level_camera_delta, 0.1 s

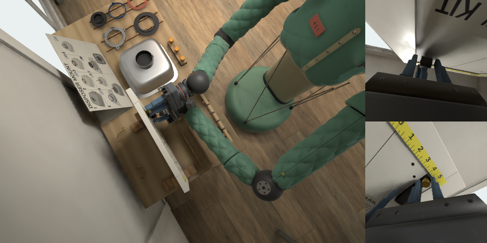R -129 875 183, -86 0 -51, -20 -91 35, 24. L -129 960 182, -60 -71 -36, 51 0 -86, 44. Base. Camera 1261, -1 99 16, 100 1 0

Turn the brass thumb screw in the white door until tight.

R502499500500500500506 L500500501500500500502
